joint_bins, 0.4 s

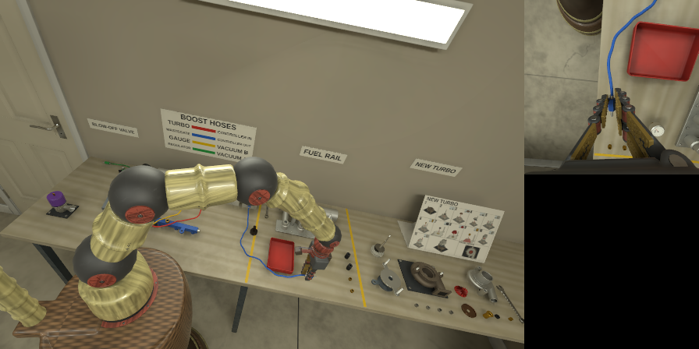R joints 79 28 49 62 0 41 15, 158 -636 950, 0 -2 -100, 100 -7 0, 13. Torso joints 371. Base. Camera -298 -264 1867, 75 -16 -64, -9 -98 15

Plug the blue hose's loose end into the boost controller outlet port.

107 82 137 166 130 127 98 0 128 128 128 128
